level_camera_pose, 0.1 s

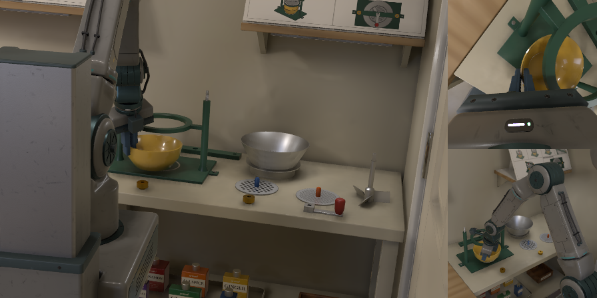R -196 579 1743, 1 95 32, 82 -19 54, 6. Camera 1468, 2 31 95, 100 -6 0
R451645686501595532582481554006

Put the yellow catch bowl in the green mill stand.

R452646688501594533582480554021
